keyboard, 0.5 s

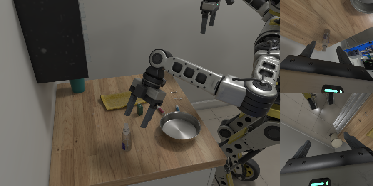R 321 401 1103, 0 100 0, -52 0 -85, 110. L -9 528 598, -37 86 -34, 67 0 -74, 70. Camera 1518, 0 58 81, 100 -1 0

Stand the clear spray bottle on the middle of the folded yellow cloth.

L> a25 f57 s21 x18
